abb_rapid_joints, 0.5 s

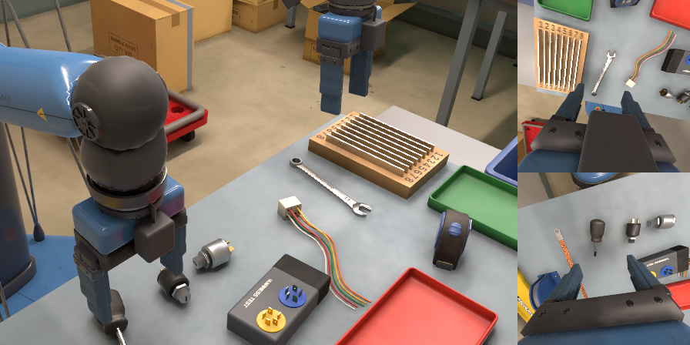R joints 9 22 84 4 -109 6, 552 -277 886, -4 7 -100, 25 97 6, 81. L joints -9 27 86 1 -107 2, 605 132 947, 11 -4 -99, -13 -99 2, 70. Torso joints 716. Camera 854 -620 1353, -37 73 -58, 87 49 7
T_ROB_R: MoveAbsJ [9.1,22.2,83.6,3.7,-108.5,6.3], vmax, fine, tool0;
T_ROB_R: g_MoveTo 81.0;
T_ROB_L: MoveAbsJ [-8.5,27.5,86.1,1.3,-106.9,1.8], vmax, fine, tool0;
T_ROB_L: g_MoveTo 70.0;
Set_torso [716.3];

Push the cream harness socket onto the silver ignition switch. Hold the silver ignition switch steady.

T_ROB_R: MoveAbsJ [8.1,21.7,83.3,10.1,-109.3,28.9], vmax, fine, tool0;
T_ROB_R: g_MoveTo 75.0;
T_ROB_L: MoveAbsJ [-12.6,19.8,90.4,3.1,-94.4,-3.9], vmax, fine, tool0;
T_ROB_L: g_MoveTo 58.0;
